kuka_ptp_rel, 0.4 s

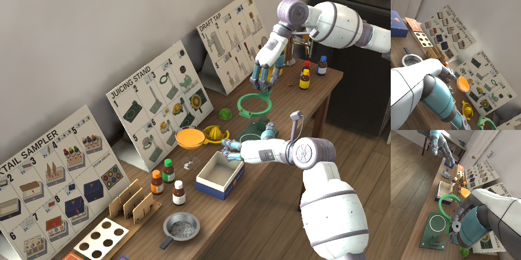R joints 52 53 -29 102 83 -80 -28, 657 -300 215, 0 -1 -100, 50 86 -1, 29, tips 22 33 153, 33 83 155, 9 83 155. L joints 35 35 -35 129 18 -66 124, 642 24 240, 42 -84 -35, -79 -52 31, 119, tips 21 13 152, 30 -130 154, 6 -130 154. Torso joints 554. Base. Camera 423 1129 1163, 26 -74 -63, -95 -33 0

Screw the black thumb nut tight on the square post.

R: PTP_REL {A1 0.54, A2 -0.41, A3 -0.18, A4 -1.12, A5 1.66, A6 -1.31, A7 -3.40}
R: GRIP(10.1)
R: SET_thumb({thumb_x 0.7, thumb_y 10.8, thumb_z -4.0})
R: SET_index({index_x -0.9, index_y -4.5, index_z -2.1})
R: SET_middle({middle_x -0.3, middle_y -4.2, middle_z -2.9})
L: PTP_REL {A1 -0.03, A2 0.00, A3 -0.01, A4 0.11, A5 -0.07, A6 -0.07, A7 0.03}
